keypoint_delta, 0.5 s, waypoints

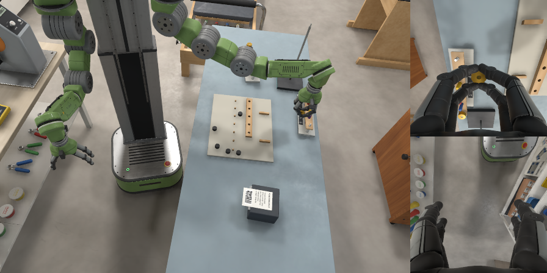R -492 1081 623, 0 100 0, 98 0 19, 126, tips 18 -74 147, 18 74 147, -18 74 147, -18 -74 147. L 489 1017 871, 0 100 0, -99 0 15, 0, tips 20 6 145, 18 -7 144, -18 -4 144, -18 5 144. Base. Camera 1143, 4 82 58, 100 -5 0

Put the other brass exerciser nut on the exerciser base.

R498500501i500500500m500500500r500500500 L500498500499500501499500501t499490495i500515493m500513493r500486493 B534550500
